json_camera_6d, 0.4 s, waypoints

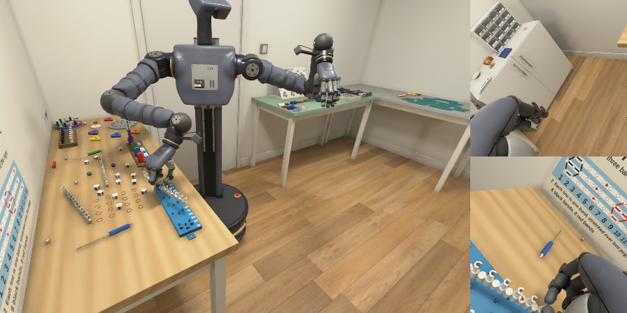R -247 99 778, -4 91 41, -63 30 -71, 0, tips 18 36 106, 20 54 108, 6 45 65, -10 41 58, -22 41 52. L 327 -220 889, -3 88 47, -5 -47 88, 96, tips 15 12 123, 21 -106 124, 4 -106 125, -13 -107 122, -28 -104 102. Base. Camera 530, 3 -88 -47
{"right": {"position": [-0.247, 0.099, 0.778], "rotation": [0.772, 0.289, -0.566, -0.635, 0.295, -0.714], "gripper": 0.000, "thumb": [0.018, 0.036, 0.106], "index": [0.020, 0.054, 0.108], "middle": [0.006, 0.045, 0.065], "ring": [-0.010, 0.041, 0.058], "little": [-0.022, 0.041, 0.052]}, "left": {"position": [0.327, -0.220, 0.889], "rotation": [-0.998, -0.001, -0.056, -0.049, -0.466, 0.883], "gripper": 0.096, "thumb": [0.015, 0.012, 0.123], "index": [0.021, -0.106, 0.124], "middle": [0.004, -0.106, 0.125], "ring": [-0.013, -0.107, 0.122], "little": [-0.028, -0.104, 0.102]}, "base": [0.000, 0.000, 0.000]}

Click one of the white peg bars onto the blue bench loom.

{"right": {"position": [-0.205, 0.110, 0.770], "rotation": [0.568, 0.365, -0.738, -0.822, 0.211, -0.528], "gripper": 0.000, "thumb": [0.018, 0.039, 0.104], "index": [0.020, 0.050, 0.106], "middle": [0.006, 0.045, 0.065], "ring": [-0.010, 0.041, 0.058], "little": [-0.021, 0.040, 0.053]}, "left": {"position": [0.327, -0.220, 0.889], "rotation": [-0.998, -0.002, -0.056, -0.049, -0.466, 0.884], "gripper": 0.096, "thumb": [0.015, 0.012, 0.123], "index": [0.021, -0.106, 0.124], "middle": [0.004, -0.106, 0.125], "ring": [-0.013, -0.107, 0.122], "little": [-0.028, -0.104, 0.102]}, "base": [0.000, 0.000, 0.000]}
